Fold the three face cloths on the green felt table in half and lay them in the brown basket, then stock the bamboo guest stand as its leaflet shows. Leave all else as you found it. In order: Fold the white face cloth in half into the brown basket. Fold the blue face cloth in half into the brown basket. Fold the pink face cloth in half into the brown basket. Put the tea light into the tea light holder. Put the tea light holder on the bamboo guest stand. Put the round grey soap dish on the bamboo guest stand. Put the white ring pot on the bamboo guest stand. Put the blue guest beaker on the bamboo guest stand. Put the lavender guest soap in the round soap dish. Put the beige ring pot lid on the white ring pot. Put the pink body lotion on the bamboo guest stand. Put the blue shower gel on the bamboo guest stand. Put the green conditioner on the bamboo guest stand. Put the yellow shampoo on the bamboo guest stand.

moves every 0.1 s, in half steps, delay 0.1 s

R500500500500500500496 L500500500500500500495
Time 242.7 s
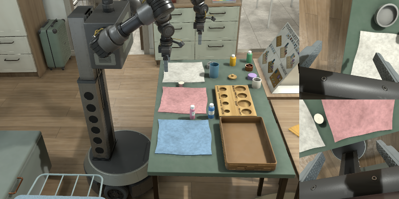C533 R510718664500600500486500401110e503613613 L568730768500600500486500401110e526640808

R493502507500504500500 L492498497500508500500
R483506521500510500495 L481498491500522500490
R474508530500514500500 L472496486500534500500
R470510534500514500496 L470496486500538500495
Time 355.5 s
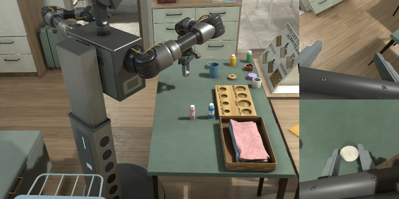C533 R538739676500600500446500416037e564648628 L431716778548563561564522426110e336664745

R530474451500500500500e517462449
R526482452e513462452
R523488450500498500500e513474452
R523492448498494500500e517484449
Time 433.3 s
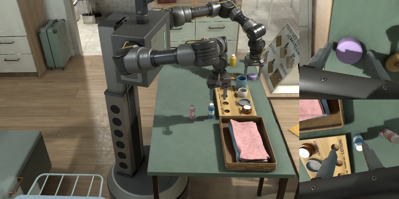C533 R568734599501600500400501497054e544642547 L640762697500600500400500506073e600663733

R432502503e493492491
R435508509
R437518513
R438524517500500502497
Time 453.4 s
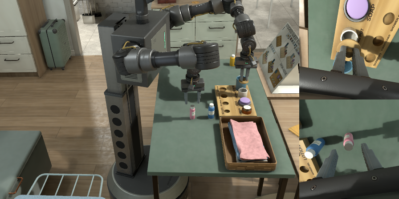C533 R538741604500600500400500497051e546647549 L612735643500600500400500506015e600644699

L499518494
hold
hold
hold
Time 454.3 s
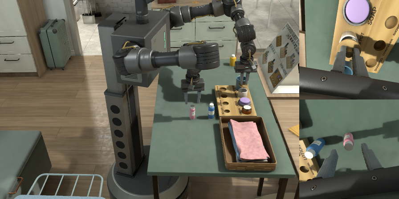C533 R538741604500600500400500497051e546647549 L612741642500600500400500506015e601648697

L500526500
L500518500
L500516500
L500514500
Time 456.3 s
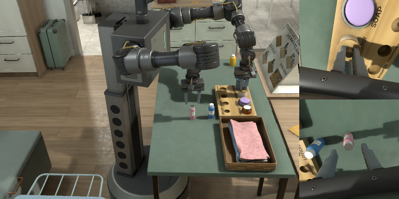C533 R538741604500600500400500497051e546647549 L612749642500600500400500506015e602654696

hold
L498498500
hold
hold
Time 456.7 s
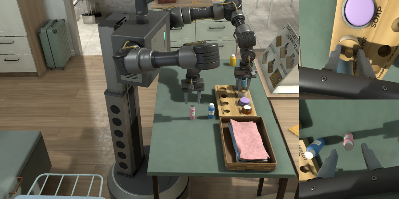C533 R538741604500600500400500497051e546647549 L612749642500600500400500506034e602654696

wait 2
R500506500 L500488500
R500514500 L500476500
R500522500 L500460502
R500526500 L500452502
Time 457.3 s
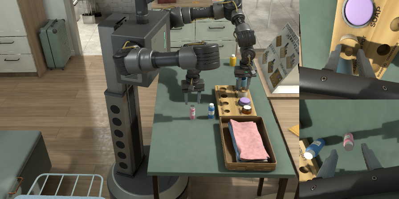C533 R538742604500600500400500497051e546648549 L612746642500600500400500506034e602652697

R500528500 L500450502e493462505
R500526500500500500497 L499458504e493464505
R500524500 L502468512500502500500
R500524500 L505476522500504500503
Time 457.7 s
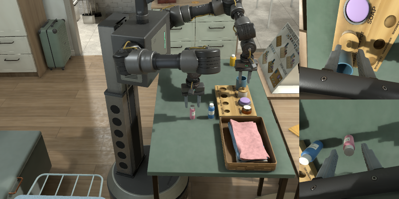C533 R539747604500600500400500497050e547653550 L612737642500600500400500506034e601645698

R500524500 L510482539500508500500
R500524502 L514484555500514500505
R500522500 L518484568500518500500
R500518500 L519486578500520500503
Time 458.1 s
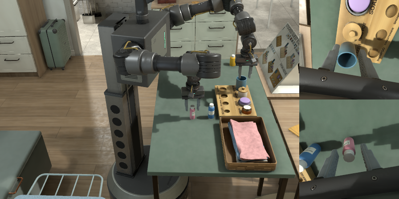C533 R539752604499600500400499497048e548658550 L614733649500600500401500512041e600642705

R500512500 L524486587500524500500
R500508500 L525488595502526500503
L526488601502528500500e483484579
L526490601500528500500
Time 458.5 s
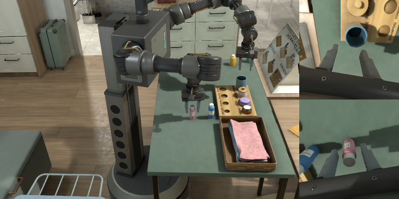C533 R539755604500600500400500497048e548661550 L619730666500600500404500528047e599640721

L528492599500528500500
L528494597500528500503
L527496589502528500500
L524498584502526500500
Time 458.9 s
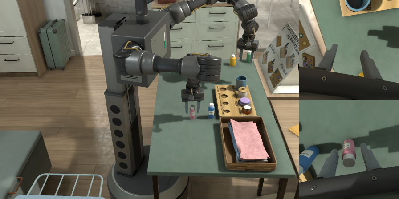C533 R539755604500600500400500497048e548661550 L625728687500600499412500547050e595639737

R500500500 L523498578500526500500e482496543
L524500573500526500500
L524502573500528500500
L527504575502528500500
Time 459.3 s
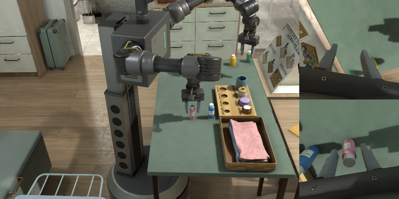C533 R539755604500600500400500497048e548661550 L630728703500600500422500562050e591639746

L529506577502530500500
L528508573500530498500
L528508573500532498500
L526508571500530500500e493518521
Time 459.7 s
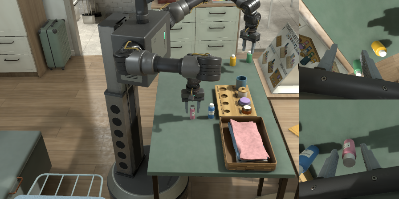C533 R539755604500600500400500497048e548661550 L636729718500600500436500577050e589640752

L526510567502528500500
L525512563502528500500
L524512559500528498500
L522512556500524500500e499520510
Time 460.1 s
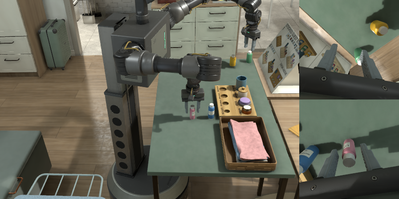C533 R539755604500600500400500497048e548661550 L641731732500600500453500588050e588643756

L519512550500520500500
L518514544502516500503
L515516536502514498500
L512518531500512500508e504524501
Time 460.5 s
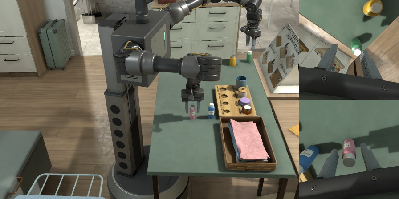C533 R539755604500600500400500497048e548661550 L645734742500600500467500594050e588647757

L510522531500510500500
L510524529500510500500
L509520521
L506516513500504500500
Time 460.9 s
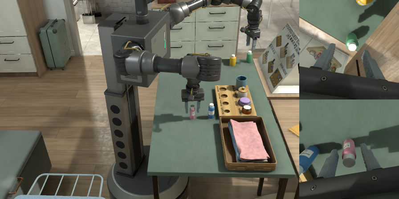C533 R539755604500600500400500497048e548661550 L648738748500600500475500597058e589651756

hold
L500502502502502500503
hold
hold
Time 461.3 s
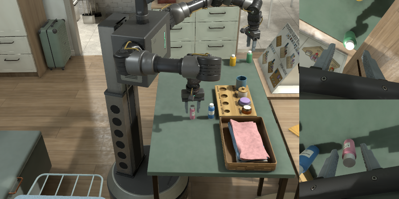C533 R539755604500600500400500497048e548661550 L649741750500600500477500597058e590652756

hold
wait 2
R500500500500500500497
hold
hold
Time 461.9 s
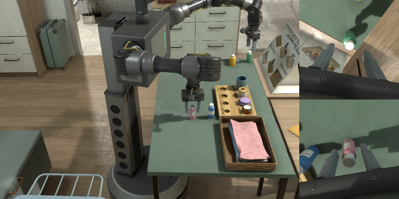C533 R539755604500600500400500497048e548661550 L649741750500600500477499597061e590652756

R498500500500500500497
hold
R500500500500500500497
hold
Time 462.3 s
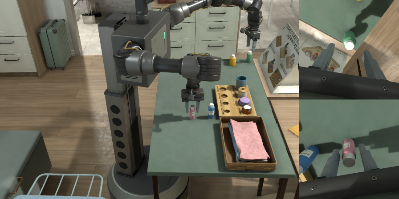C533 R539755604500600500400500497042e548661550 L649741750500600500477500597061e590652756

R500500500500500500497
hold
R498500498500500498497
Re501494504
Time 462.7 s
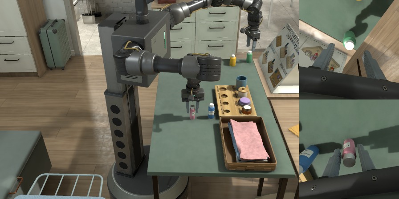C533 R539755604499600500400499497036e548661550 L649741750500600500477500597061e590652756

R500500500500500500497
hold
R500498500500500500497
hold
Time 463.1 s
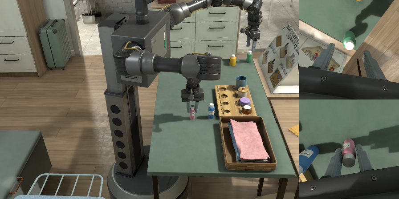C533 R539755604500600500400500497030e549660550 L649741750500600500477500597061e590652756

R500500500500500500497
R500500500
R500500500500500500497
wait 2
R500488500
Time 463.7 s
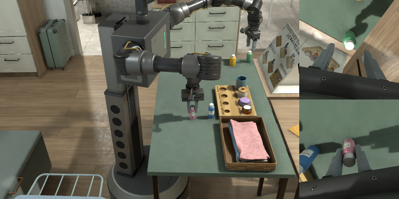C533 R539755604500600500400500497026e549660551 L649741750500600500477500597061e590652756

R502472500
R504456499
R504450499
R506454499500502500500
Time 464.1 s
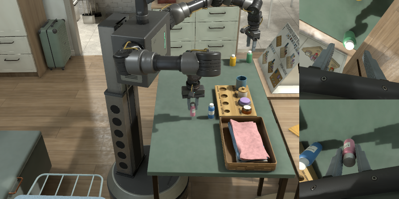C533 R539749604500600500400500497026e548656550 L649741750500600500477499597061e590652756

R508462499500504500500
R508470499500508500500
R510472501500514500500
R512472502500520500500
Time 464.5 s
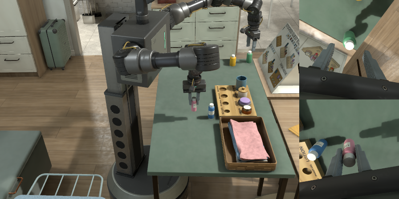C533 R541742604500600500400500502026e546648549 L649741750500600500477499597061e590652756

R514472502500526500500
R514474502500530500500
R514474502500534500500e494476499
R516476502500536500500e494474501
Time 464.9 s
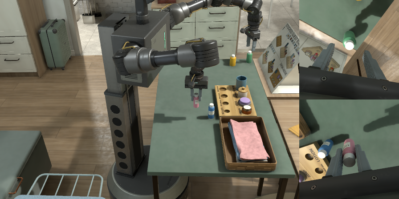C533 R544736604500600500402500520026e545644549 L649741750500600500477500597061e590652756

R519478503500538500500e494478501
R519480503500538500500e496486501
R519482505500540500500e498490500
R521484503500540500500e498490502
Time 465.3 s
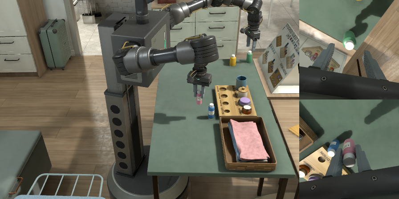C533 R547732605500600500411500545026e543640549 L649741750500600500477500597061e590652756

R521488503500540500500e498490502
R520490501500540500500e495480507
R520494501500538500500e493472511
R521498503500534498500e497480510
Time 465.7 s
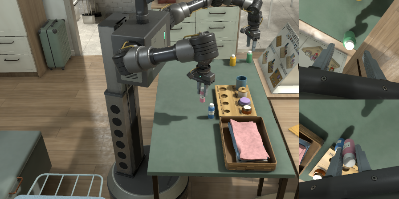C533 R552730605500600500427500569026e543637550 L649741750500600500477499597061e590652756

R523498503500534498500e501494508
R525500503500534500500e505504503
R528500500500534500500e505506503
R530500500500534500500e505504505
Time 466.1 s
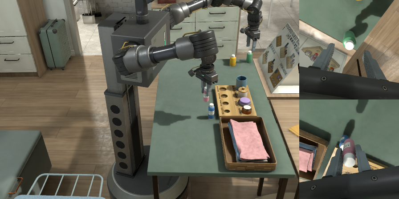C533 R556729606500600500446500584026e543635552 L649741750500600500477500597061e590652756

R531500502500534500500
R533500502500536500500
R533500502500536500500
R535500501500536498500
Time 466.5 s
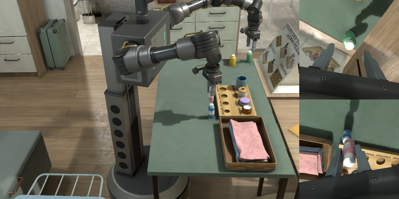C533 R563729606500600500468500595026e544636553 L649741750500600500477500597061e590652756

R535500501500536498500
R533500502500536498500
R533498502500536500500
R531498502500534500500
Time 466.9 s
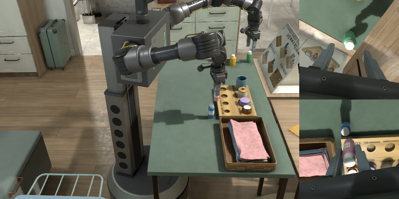C533 R570729606500600500493500600026e545638555 L649741750500600500477499597061e590652756

R530500500500534500500
R526500500500534500500
R524500501500534500500e502492514
R520500501500532498500e498480516
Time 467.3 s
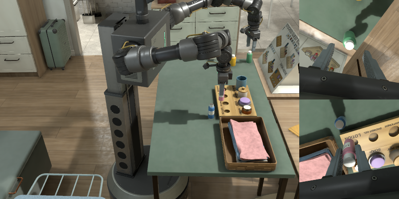C533 R576729607499600500518500598026e547640557 L649741750500600500477499597061e590652756

R518498501500532498500e500488512
R514500502500532500500e503502508
R512504500500532500500e505508503
R510510499500532500500
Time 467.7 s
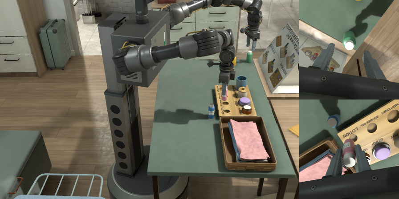C533 R579730607500600500539500592026e547638559 L649741750500600500477500597061e590652756

R510514501500534500500
R510518501500536500500
R510520501500536498500
R508524501500536500500
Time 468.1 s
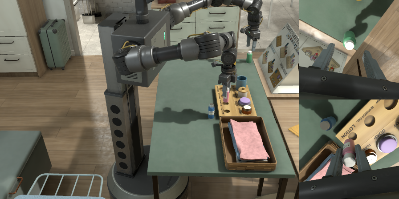C533 R582733607500600500561500579026e548641560 L649741750500600500477500597061e590652756

R508526501500534500500
R508526501500532500500
R506524501500528498500
R504522499500524500500
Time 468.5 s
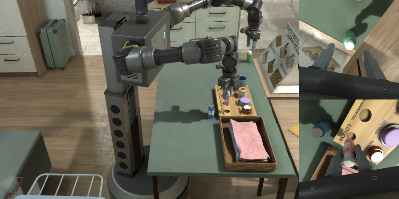C533 R583738607500600500577500563026e550646561 L649741750500600500477499597061e590652756

R504520499500520500500
R502514500500514500500
R502508500500510500500
R502502500
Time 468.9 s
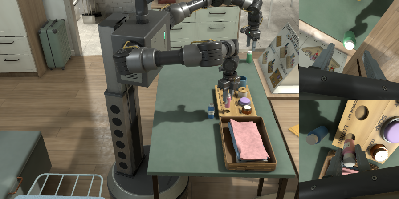C533 R584742607500600500585500553026e551650561 L649741750500600500477500597061e590652756

R500500500
hold
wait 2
R500506502
R500514502
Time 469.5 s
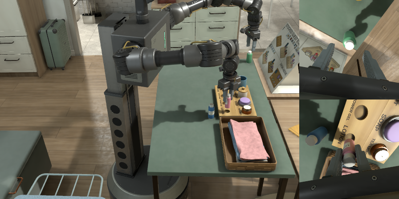C533 R584742607500600500586500552026e551651561 L649741750500600500477500597061e590652756

R499520504
R499522504
R498520502
R500518500
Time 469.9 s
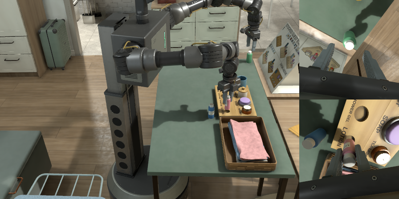C533 R584745608500600500586500552026e552653562 L649741750500600500477499597061e590652756

R500516500
R500514500
R500510500
R500508500
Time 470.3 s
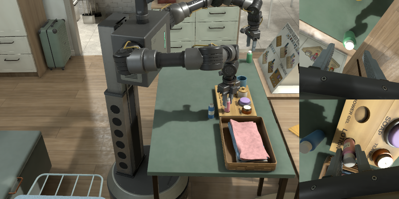C533 R584749608500600500586500552026e552656562 L649741750500600500477500597061e590652756

hold
hold
hold
R498502500
R498504500
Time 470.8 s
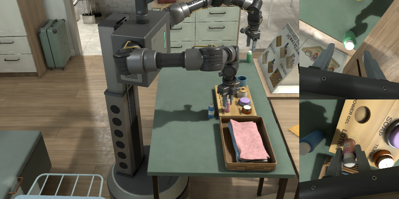C533 R584750608500600500586500552026e552657562 L649741750500600500477500597061e590652756

R500508498
R500510498
R500510500
R500506500
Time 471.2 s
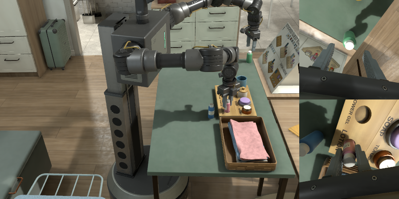C533 R584751608500600500586500552026e552658562 L649741750500600500477500597061e590652756

hold
hold
R498500500500500500520
hold
hold
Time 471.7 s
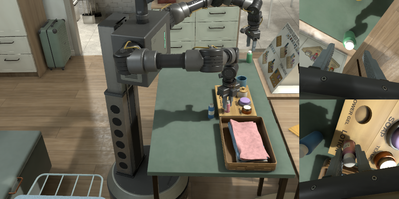C533 R584752608500600500586500552026e553658562 L649741750500600500477500597061e590652756

hold
R500498500
hold
hold
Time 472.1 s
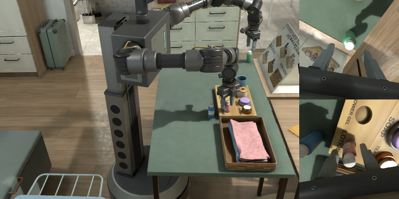C533 R584752608500600500586500552046e553658562 L649741750500600500477500597061e590652756

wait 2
R500490500
R500478500
R500464500e496470499
R498456498e494462497
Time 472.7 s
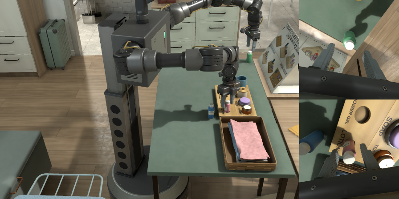C533 R584749608500600500586500552046e552657562 L649741750500600500477499597061e590652756

R498456498
R496462499
R486474498
R471482494500500500504e490476483
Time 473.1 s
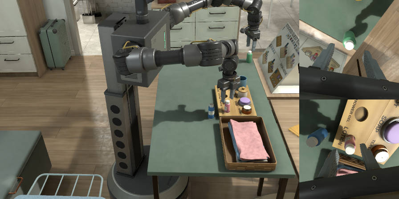C533 R584741608500600500586500552046e551650562 L649741750500600500477500597061e590652756

R450488491e486476472
R438490489
R438492489
R444498490
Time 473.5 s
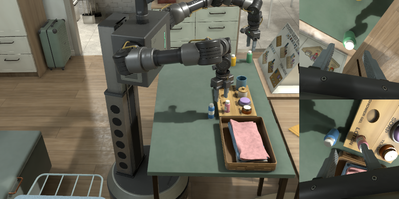C533 R574739606500600500586500552050e549646557 L649741750500600500477500597061e590652756

R458502492
R469506494500500500503
R477510497
R482514499
